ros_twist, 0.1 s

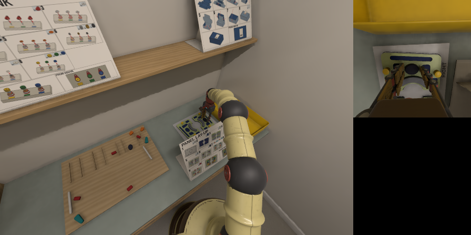R 796 96 40, 0 0 -100, -72 -70 0, 48. Base. Camera 58 208 904, 62 12 -77, 19 -98 0

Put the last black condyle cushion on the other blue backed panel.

twist: {linear: {x: 0.002, y: -0.002, z: 0.028}, angular: {x: 0.00, y: 0.00, z: 0.00}}
gripper: {position: 0.055}
cmd_vel: {linear: {x: 0.000, y: 0.000}, angular: {z: 0.00}}
